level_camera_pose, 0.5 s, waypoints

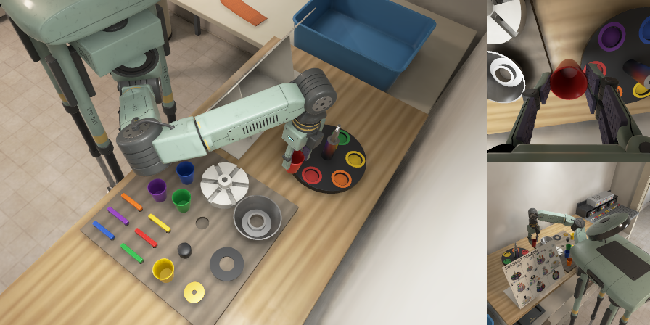R 161 802 516, -1 100 0, 74 1 67, 46. Base. Camera 1826, 3 85 53, 100 -4 0
R540700379499600500574501567046 B500500500

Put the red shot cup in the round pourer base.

R558703383500600500574500567043
